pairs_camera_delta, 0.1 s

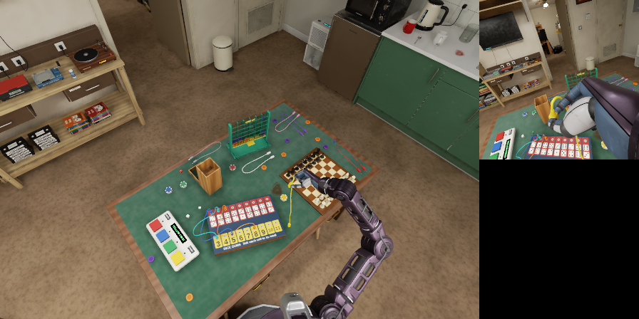R 209 94 1073, -82 39 42, -8 -81 59, 2, tips 12 28 104, 13 48 105, 6 38 53, -9 35 47, -18 35 43. Base. Camera 1472, 0 -59 -81

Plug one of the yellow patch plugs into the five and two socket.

position x=-1 y=-2 z=+4 rotation rx=-0.2 ry=+0.0 rz=-0.1 grip=-2 thumb thumb_x=+1 thumb_y=+13 thumb_z=-4 index index_x=+2 index_y=-13 index_z=-5 middle middle_x=+0 middle_y=+0 middle_z=+0 ring ring_x=+0 ring_y=+0 ring_z=+0 little little_x=+0 little_y=+0 little_z=+0 | base forward=+12 left=+4 turn_left=+0.3
